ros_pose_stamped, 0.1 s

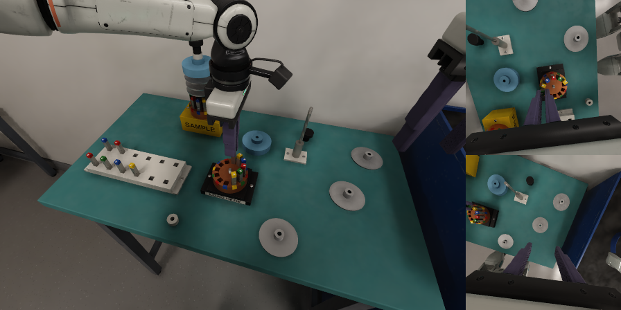R 404 -269 228, 0 0 -100, 0 -100 0, 60. L 486 37 100, 0 0 -100, -98 20 0, 9. Base. Head 5 49. Camera 148 6 463, 66 5 -75, 8 -100 0
right_pose: {position: {x: 0.4036, y: -0.2688, z: 0.2278}, orientation: {x: 1.000, y: 0.000, z: -0.002, w: 0.002}}
right_gripper: {position: 0.0605}
left_pose: {position: {x: 0.4858, y: 0.0368, z: 0.0998}, orientation: {x: 0.634, y: -0.773, z: 0.001, w: 0.000}}
left_gripper: {position: 0.0088}
base: {forward: 0.0000, left: 0.0000, turn_left: 0.000}
head: {pan: 0.081, tilt: 0.849}

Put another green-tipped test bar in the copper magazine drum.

right_pose: {position: {x: 0.4036, y: -0.2687, z: 0.2278}, orientation: {x: 1.000, y: 0.000, z: -0.002, w: 0.002}}
left_pose: {position: {x: 0.4858, y: 0.0368, z: 0.0968}, orientation: {x: 0.634, y: -0.773, z: 0.000, w: 0.001}}
left_gripper: {position: 0.0000}
base: {forward: 0.0001, left: 0.0000, turn_left: 0.000}
